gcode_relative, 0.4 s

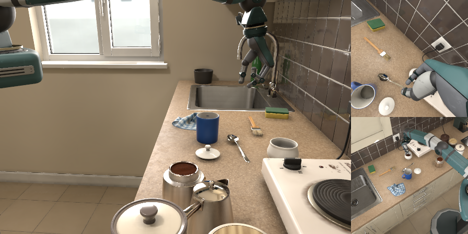R 636 -386 230, -31 35 -89, 63 -62 -46, 4, tips 15 33 124, 16 60 125, 6 44 75. Camera -65 -890 412, 60 73 -33, 77 -64 -1

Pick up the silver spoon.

G91 G1 X-0.6 Y0.4 Z-6.5 A0.0 B0.0 C0.0 S4.4
